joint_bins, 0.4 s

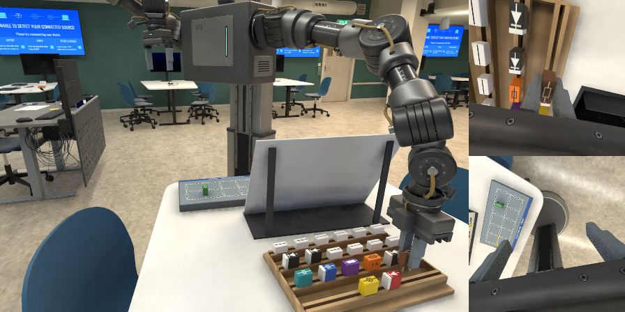R joints 119 14 -79 143 -76 31 -135, 300 -98 455, 0 0 -100, 0 -100 0, 110. L joints 66 74 -114 52 -46 20 42, 329 763 89, 1 1 -100, 59 80 1, 16. Torso joints 831. Base. Camera 936 812 479, -71 -62 -32, -66 75 0

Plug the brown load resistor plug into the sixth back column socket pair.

128 127 128 127 128 127 128 255 163 131 127 189 104 88 112 1 129 128 128 128
